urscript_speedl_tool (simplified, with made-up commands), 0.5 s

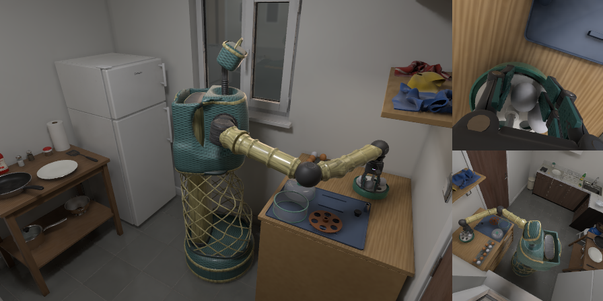R 797 875 1247, 2 100 0, -87 2 50, 53. Base. Camera 956, 0 47 88, 100 0 0

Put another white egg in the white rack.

speedl(in_tool([0.000, 0.000, -0.027, 0.00, 0.00, 0.00]), a=5)
rq_move(133)
set_base([0.000, 0.000, 0.000])
